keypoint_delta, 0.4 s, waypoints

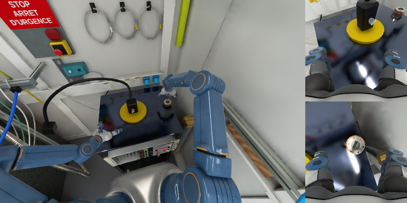R 128 651 633, 9 95 31, 99 -4 -16, 115, tips 0 -72 116, 15 71 117, -15 71 118. L -278 655 341, 20 50 84, 97 0 -23, 115, tips 0 72 116, 15 -71 117, -15 -71 117. Camera 787, 0 75 66, 100 0 0

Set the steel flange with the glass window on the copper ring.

done
